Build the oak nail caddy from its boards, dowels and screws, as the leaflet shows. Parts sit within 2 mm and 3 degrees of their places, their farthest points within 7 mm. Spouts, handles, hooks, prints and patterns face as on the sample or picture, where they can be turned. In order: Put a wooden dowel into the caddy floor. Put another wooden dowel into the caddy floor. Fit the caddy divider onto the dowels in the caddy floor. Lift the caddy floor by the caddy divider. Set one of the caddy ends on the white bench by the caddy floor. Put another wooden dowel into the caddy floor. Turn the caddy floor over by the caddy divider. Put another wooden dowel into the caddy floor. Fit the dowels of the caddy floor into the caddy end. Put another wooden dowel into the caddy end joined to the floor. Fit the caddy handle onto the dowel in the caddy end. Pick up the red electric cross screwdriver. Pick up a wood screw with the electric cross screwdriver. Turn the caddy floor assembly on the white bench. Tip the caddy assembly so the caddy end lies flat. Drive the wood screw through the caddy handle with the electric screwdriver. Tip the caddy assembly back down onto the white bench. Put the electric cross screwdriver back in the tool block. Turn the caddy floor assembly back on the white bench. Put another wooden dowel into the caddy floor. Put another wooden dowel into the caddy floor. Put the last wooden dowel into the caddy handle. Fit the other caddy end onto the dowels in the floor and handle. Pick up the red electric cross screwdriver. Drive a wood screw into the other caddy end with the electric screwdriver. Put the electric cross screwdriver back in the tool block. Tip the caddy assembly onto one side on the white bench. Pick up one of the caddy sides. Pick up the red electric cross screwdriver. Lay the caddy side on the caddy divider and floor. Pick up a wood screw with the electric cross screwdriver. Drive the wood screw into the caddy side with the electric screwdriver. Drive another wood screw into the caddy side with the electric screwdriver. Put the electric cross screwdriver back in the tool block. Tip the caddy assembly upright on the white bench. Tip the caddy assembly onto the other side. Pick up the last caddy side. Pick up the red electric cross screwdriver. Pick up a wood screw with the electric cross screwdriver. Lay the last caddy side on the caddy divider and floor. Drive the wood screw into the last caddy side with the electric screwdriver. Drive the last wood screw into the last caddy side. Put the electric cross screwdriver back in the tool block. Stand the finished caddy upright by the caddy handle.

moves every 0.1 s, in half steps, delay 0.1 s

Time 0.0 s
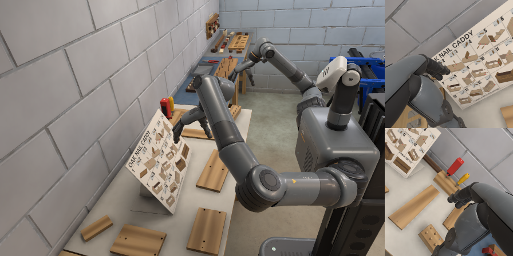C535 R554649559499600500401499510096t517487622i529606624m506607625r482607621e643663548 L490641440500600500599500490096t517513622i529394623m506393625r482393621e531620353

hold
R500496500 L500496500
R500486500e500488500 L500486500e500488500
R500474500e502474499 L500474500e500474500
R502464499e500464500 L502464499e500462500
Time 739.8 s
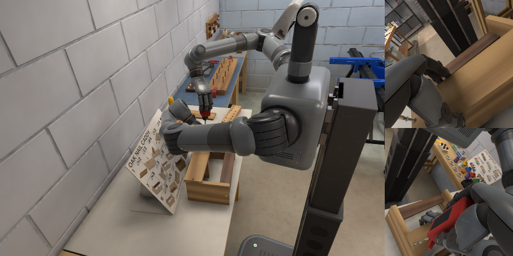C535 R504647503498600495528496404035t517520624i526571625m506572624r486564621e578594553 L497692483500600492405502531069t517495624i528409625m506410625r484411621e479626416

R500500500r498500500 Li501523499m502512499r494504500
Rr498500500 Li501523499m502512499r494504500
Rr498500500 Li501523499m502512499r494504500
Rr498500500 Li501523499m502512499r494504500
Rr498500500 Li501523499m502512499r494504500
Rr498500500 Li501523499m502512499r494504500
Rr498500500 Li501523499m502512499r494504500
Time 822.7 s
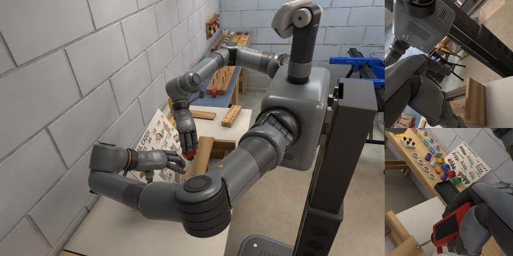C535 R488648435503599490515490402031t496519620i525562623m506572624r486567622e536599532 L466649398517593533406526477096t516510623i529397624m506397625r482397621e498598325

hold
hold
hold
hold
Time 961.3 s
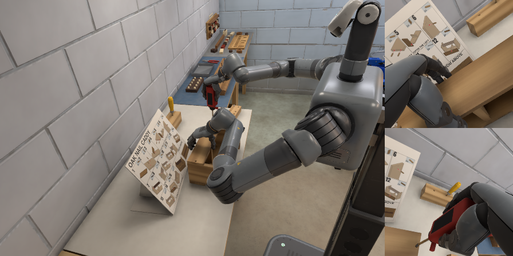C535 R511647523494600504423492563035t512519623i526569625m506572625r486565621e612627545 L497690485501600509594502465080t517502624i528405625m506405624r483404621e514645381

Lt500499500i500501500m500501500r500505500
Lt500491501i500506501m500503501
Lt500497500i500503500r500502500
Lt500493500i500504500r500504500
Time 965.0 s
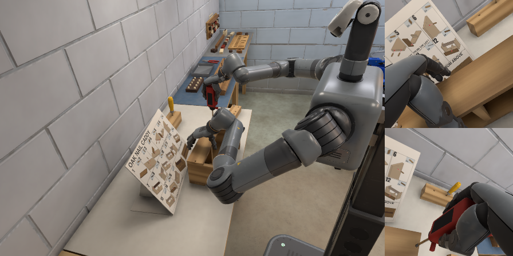C535 R511647523494600504423492563035t512519623i526569625m506572625r486565621e612627545 L498689485501600509594502465096t516510623i529398625m506397624r482396621e514645381

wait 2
Rt513552475
R501520502
R501522502501504497500
R501524502
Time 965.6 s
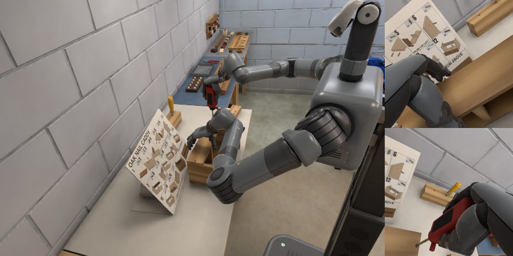C535 R511647523493600505423492564035t513519623i526569625m506572625r486565621e612627545 L498689485501600509594502465096t516510623i529398625m506397624r482396621e514645381

R501526502501502497500
R501528502
R501528502t510552475
R499530503
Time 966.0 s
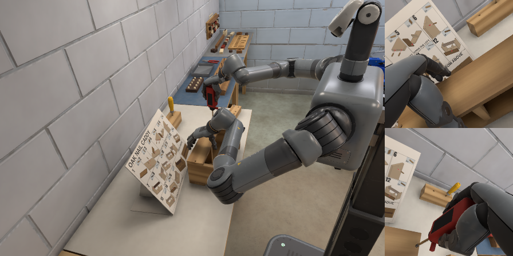C535 R511647523493600506423491563035t512519623i526569625m506572625r486565621e612627545 L498689485501600509594502465096t516510623i529398625m506397624r482396621e514645381

R500530504
R500530504
R502532503
hold
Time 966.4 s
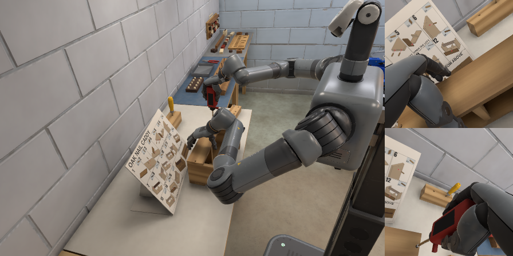C535 R511647523493600506423490563034t507519622i525567624m506572625r486566622e612627545 L498689485501600509594502465096t516510623i529398625m506397624r482396621e514645381

hold
R501532506
R501534506
hold
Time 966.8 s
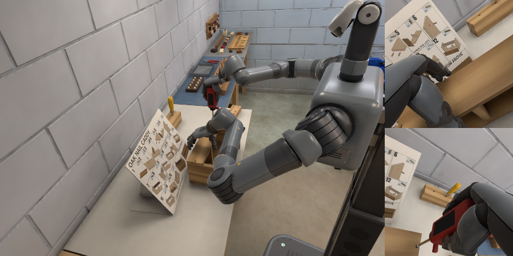C535 R511647523493600506423490563034t506519622i525567624m506572625r486566622e612627545 L498689485501600509594502465096t516510623i529398625m506397624r482396621e514645381

R502534503
hold
R500534504
R500536504
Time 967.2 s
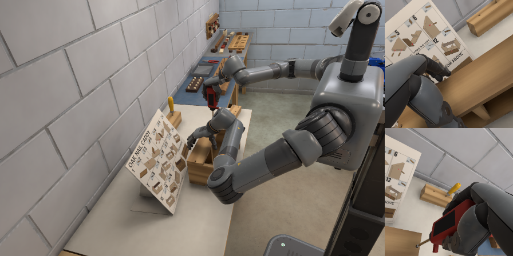C535 R511648523492600506423490563034t505519622i525566624m506572625r486567622e612628545 L498689485501600509594502465096t516510623i529398625m506397624r482396621e514645381

hold
R503536505
hold
R501538506
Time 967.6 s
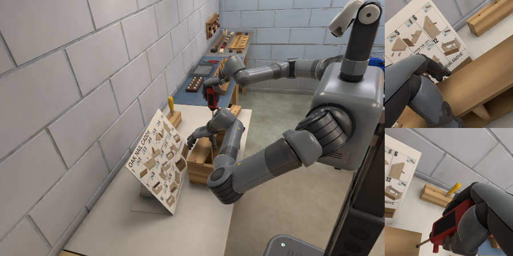C535 R511648523492599507423490563034t505519622i525566624m506572625r486567622e612628545 L498689485501600509594502465096t516510623i529398625m506397624r482396621e514645381

hold
R502538503
hold
R500538504
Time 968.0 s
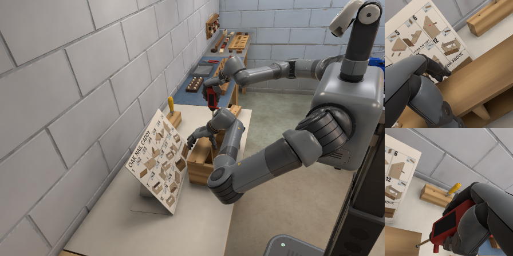C535 R511648523492599507423490563033t504519622i525566624m506572624r486567622e612628545 L498689485501600509594502465096t516510623i529398625m506397624r482396621e514645381

R500538504
R502540503
hold
R501540506497504495500
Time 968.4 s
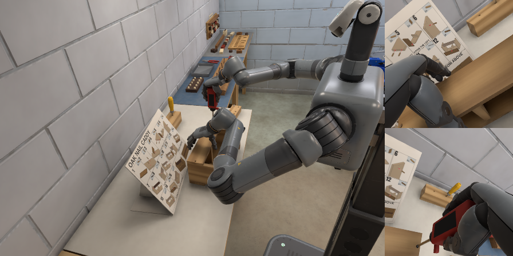C535 R511649523492599507423490563033t503519621i525565624m506572624r486567622e612628545 L498689485501600509594502465096t516510623i529398625m506397624r482396621e514645381

R501540506
hold
R500542504
hold
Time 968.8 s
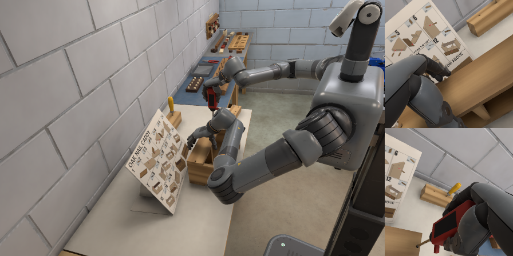C535 R511649523492599507423490563033t503519621i525565624m506572624r486567622e612628545 L498689485501600509594502465096t516510623i529398625m506397624r482396621e514645381

hold
hold
hold
R503540505
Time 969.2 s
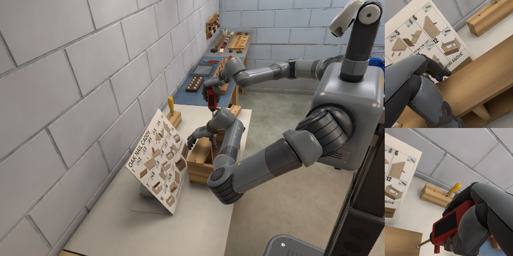C535 R511649523492599507423490563033t502518621i525564624m506572624r486567622e612628545 L498689485501600509594502465096t516510623i529398625m506397624r482396621e514645381

hold
hold
hold
hold
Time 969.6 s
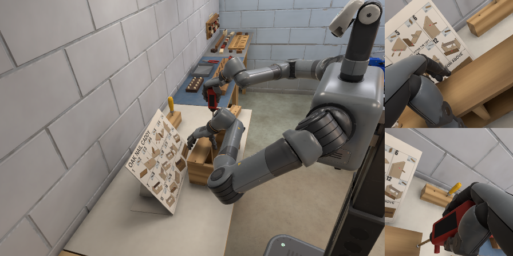C535 R511649523492599507423489563033t502518621i525564624m506572624r486567622e612628545 L498689485501600509594502465096t516510623i529398625m506397624r482396621e514645381

L496504505
L494506506
hold
hold
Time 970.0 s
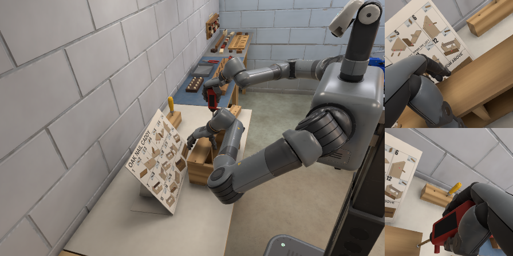C535 R511649523492599507423490563033t502518621i525564624m506572624r486567622e612628545 L497690485501600509594502465096t516510623i529398625m506396624r482396621e514646381

hold
hold
hold
hold
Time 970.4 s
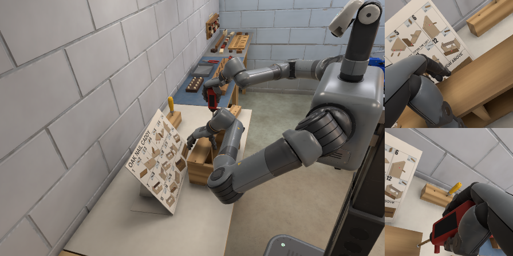C535 R511650523492599507423490563033t502518621i525564624m506572624r486567622e613628545 L497690485501600509594502465096t516510623i529398625m506396624r482396621e514646381

hold
hold
hold
hold
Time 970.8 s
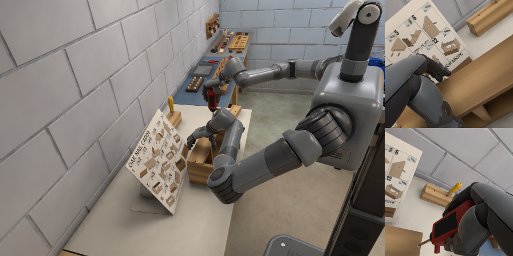C535 R511650523492599507423490563033t502518621i525564624m506572624r486567622e613629545 L497690485501600509594502465096t516510623i529398625m506396624r482396621e514646381

hold
hold
Rt520553477i498476489m500481494r501490497
R500532504
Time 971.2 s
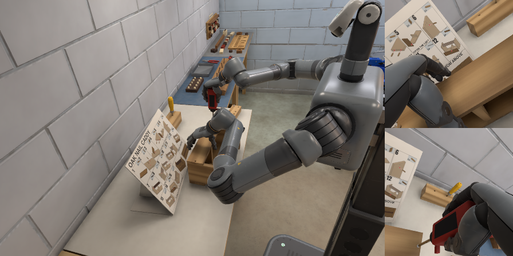C535 R511650523492599507423490563033t501518621i525564624m506572624r486567622e613629545 L497690485501600509594502465096t516510623i529398625m506396624r482396621e514646381

R502528503
R502520503498504497500 L498498504
R504508502499504498500 L498492504
R503492501499502498500 L497484502
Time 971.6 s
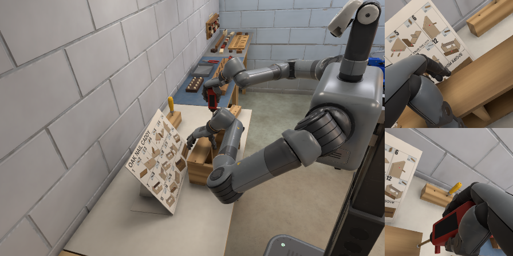C535 R511650523492599507423490563033t501518621i525564623m506572624r486568622e613629545 L497689486501600509594502465096t516510623i529398625m506396624r482396621e513645381

R502474499e495484503 L498474501
R504458502500502500500e493478504 L500466500
R506454510t515553476i498473488r501492498e499480506 L501464497
R513466525500502500500e512482509 L502468496
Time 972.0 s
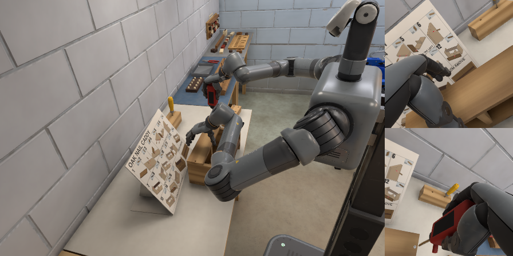C535 R511644524492600506423490563034t506518622i525566624m506571625r486566621e612626545 L497683486501600509594502465096t516510623i529398625m506396624r482396621e512644382

R522480547502504499500t513553476 L502476499
R530498568502504499500 L501486502
R535512584500504500500 L501496502500498500500
R539520591500504500500
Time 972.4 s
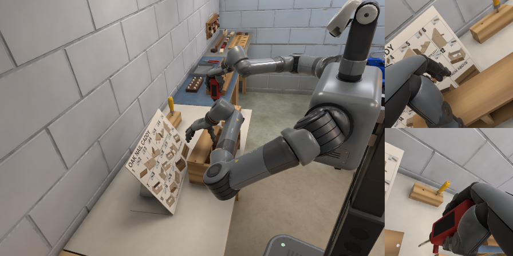C535 R516641535493600507425490565034t504518622i525566624m506572625r486566622e618623548 L497679486501600509594502466096t516510623i529398625m506396624r482396621e512642382

R539520591502506499500t513553477r501491497
R538520589502506499500e560484506
R538520589499504498500e556482503
R539520591500506500500e552482501
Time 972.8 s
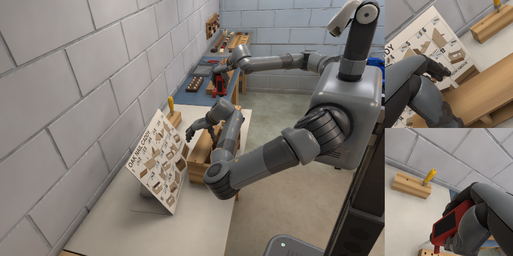C535 R526647558494600507427491568033t501519621i525565624m506572625r486567622e636620550 L497679486501600509594502466096t516510623i529398625m506396624r482396621e512642382

R539520591502506499500
R539520591502506499500
R540520588
R538518589502504499500
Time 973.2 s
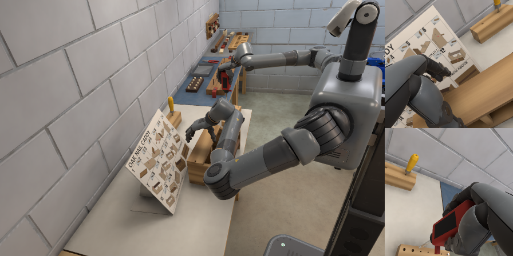C535 R534652578495600507430491571033t501519621i525565624m506572625r486568622e645617549 L497679486501600509594502466096t516510623i529398625m506396624r482396621e512642382

R538520589502506499500
R538520589502506499500
R539520591499506498500
R536520586500506500500
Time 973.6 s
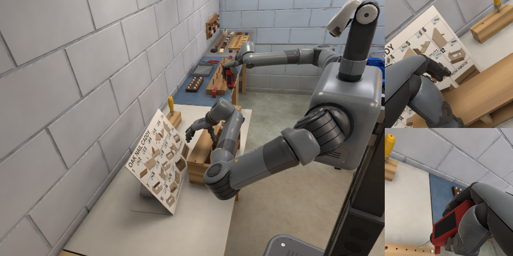C535 R541656596496600508432491573033t501519621i525564624m506572625r486568622e648617549 L497679486501600509594502466096t516510623i529398625m506396624r482396621e512642382

R534522575502504499500t515552478
R527526559502504499500e496504500
R517530539e496504500
R510534520
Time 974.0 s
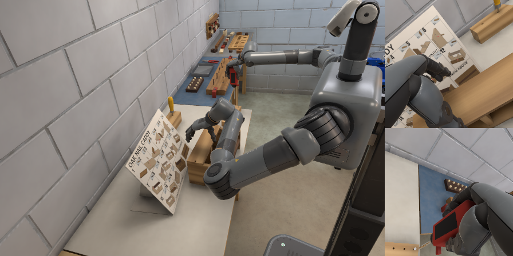C535 R548662611496600508435492575032t499519620i525564624m506572625r486568622e648618549 L497679486501600509594502466096t516510623i529398625m506396624r482396621e512642382

R504532507
R502526499
R501516497
R502506499
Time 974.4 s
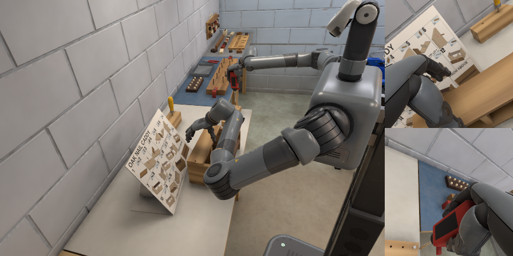C535 R549669613496600508435492575032t498519620i525564624m506572625r486569622e647620548 L497679486501600509594502466096t516510623i529398625m506396624r482396621e512642382

Rt519551479i498476489m500480493
hold
hold
hold
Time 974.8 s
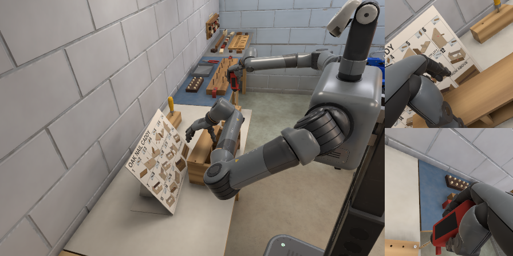C535 R549670613496600508435492575032t499519621i525564624m506572625r486568622e647621548 L497679486501600509594502466096t516510623i529398625m506396624r482396621e512642382

hold
L502498496
R499494498 L503496493
L503496493
R501496497
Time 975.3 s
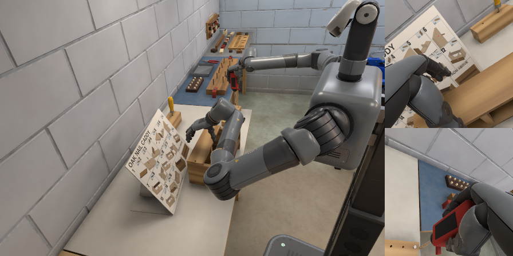C535 R549669613496600508435491575032t499519621i525564624m506572625r486568622e647621548 L497678485501600509594502466096t516510623i529398625m506396624r482396621e512642381

hold
hold
R499498498
R501500497501500502500
R500504496
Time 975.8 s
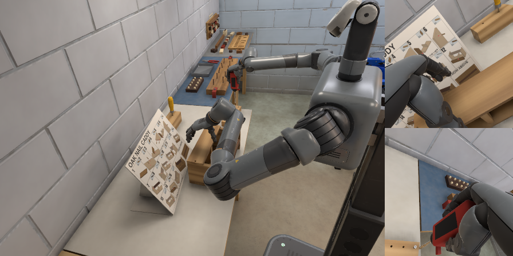C535 R549670613496600508435491575032t499519621i525564624m506572625r486568622e647621548 L497678485501600509594502466096t516510623i529398625m506396624r482396621e512642381

R500506496500498504500
R500504496
R500502496501500502500
R498498497501500502500
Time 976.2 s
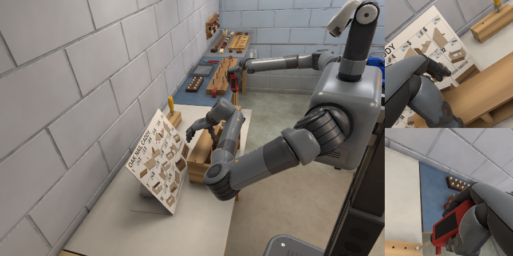C535 R548671613493599508435489575032t499519621i525564624m506572625r486568622e648621548 L498678485501600509594502466096t516510623i529398625m506396624r482396621e512642381

hold
hold
Rt519552479
R502498499
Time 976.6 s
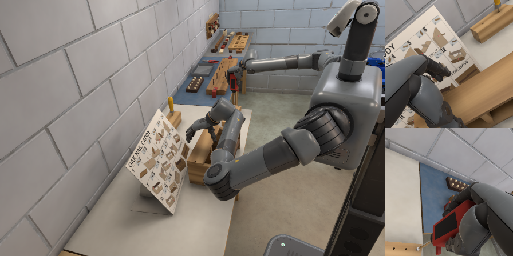C535 R548671612493599508435489575032t499519621i525564624m506572625r486568622e648622548 L498678485501600509594502466096t516510623i529398625m506396624r482396621e512642381

hold
R502500499
R502504499
R502506499503502501500
